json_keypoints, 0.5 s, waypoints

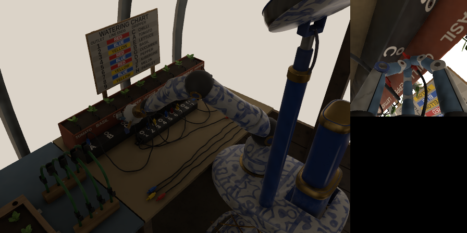R 682 195 100, 77 -1 -64, 64 5 77, 2, tips 0 -3 143, 11 5 145, -11 4 145. Base. Camera -322 887 1037, 55 -57 -62, -73 -68 -1
{"arm": {"points": [589.6, 196.3, 176.3, 675.0, 194.9, 91.3, 688.9, 196.0, 108.1], "thumb": [0.0, -2.8, 143.0], "index": [10.9, 4.6, 145.3], "middle": [-11.3, 4.0, 145.2]}, "base": [0.0, 0.0, 0.000]}

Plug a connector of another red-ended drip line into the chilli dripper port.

{"arm": {"points": [595.1, 198.0, 172.9, 676.3, 193.2, 84.0, 690.9, 194.9, 99.9], "thumb": [0.0, 6.6, 137.1], "index": [-8.2, -4.4, 132.3], "middle": [8.6, -5.1, 132.2]}, "base": [-0.1, 0.0, 0.000]}
